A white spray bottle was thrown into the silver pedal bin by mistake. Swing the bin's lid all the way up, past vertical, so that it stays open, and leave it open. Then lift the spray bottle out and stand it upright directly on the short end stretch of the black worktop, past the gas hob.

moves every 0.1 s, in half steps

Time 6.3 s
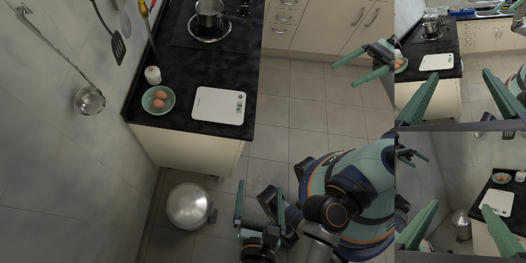C564 R605640363413534464470521593080e683681409 L535645283521537591598496479080e553683205

hold
R500504500 L500504500
R500516500e500516500 L500516500e500516500
R500530500e500530500 L500530500e498532501
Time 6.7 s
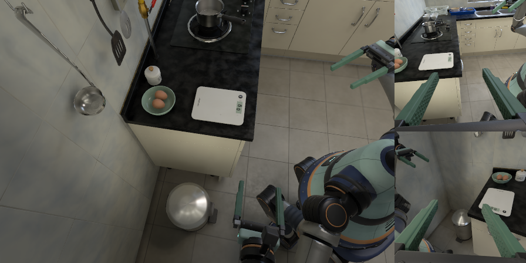C564 R605643363413534464470521593080e683683409 L535648283521537591598496479080e553685205

R500544500e500542500 L500544500e502542499
R500550500e503550501 L500552500e505546497
R500552500e504552500 L500554500e505550497
R500548500e502548499 L500546500e502546499
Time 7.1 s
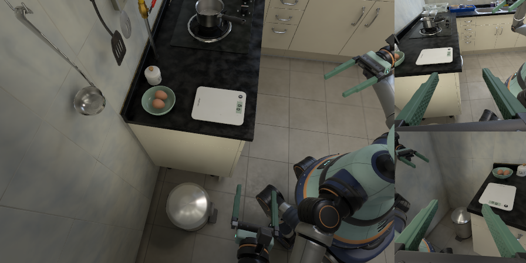C564 R605654363413534464470521593080e684693409 L535659283521537591598496479080e554695204

R500540500e498540501 L500538500e498540501
R500538500e498538501 L500538500e498538501
R500542500e498542501 L500542500e498542501
R500546500e500546500 L500546500e500546500
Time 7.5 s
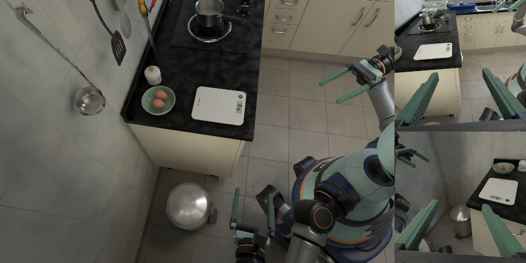C564 R605663363413534464470521593080e684703409 L535668283521537591598496479080e554704204

R500542500e498542501 L500544500e498544501
R500532500e496534500 L500532500e490538503
R500516500 L500514500e491520505
hold
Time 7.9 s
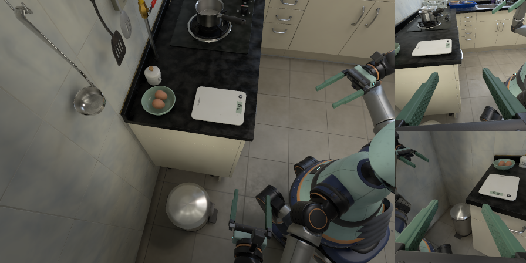C564 R605669363413534464470521593080e683710409 L535674283521537591598496479080e553712205

hold
hold
L500502500
L500502500500500500496
L494518497497496499500
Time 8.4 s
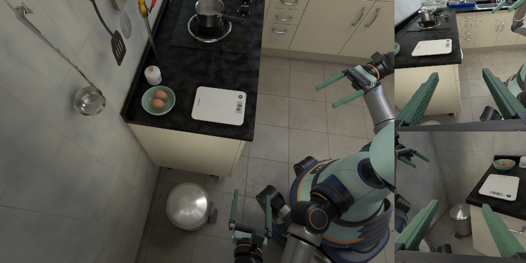C564 R605669363413534464470521593080e683710409 L535674283521537591598496479078e553712205

L483544493491490500491
L471568488487486500500
L463588486483482502494
L458600484482478500500
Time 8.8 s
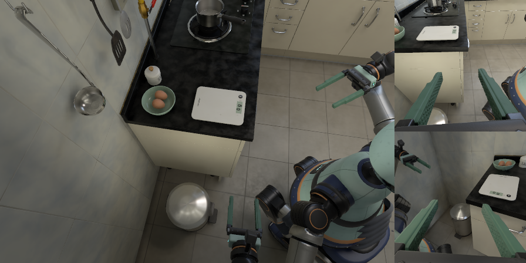C564 R605669363413534464470521593080e684710409 L529688281511545589599495490063e561715202

L458602484480478501494
L458602481479478500500
L458600481479478500494e538516491
L461602482480478501500
